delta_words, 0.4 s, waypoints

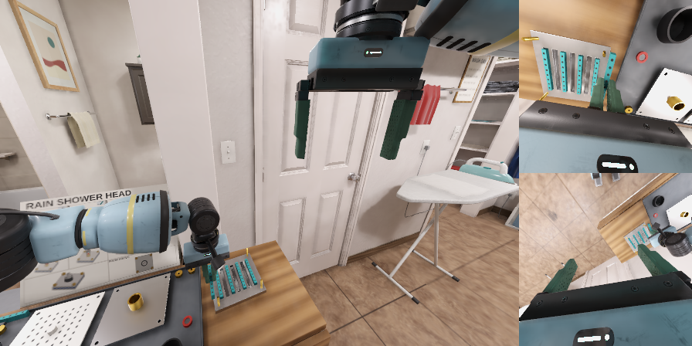R 117 56 234, 0 100 0, -100 0 3, 110. L -141 458 355, -1 100 0, -93 -1 -36, 8. Base. Camera 542, 0 36 93, 100 0 0

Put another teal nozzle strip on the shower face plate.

R up 1 near 1 tipaway 0 L right 26 down 5 away 39 tipaway 1 ccw 2 close 8
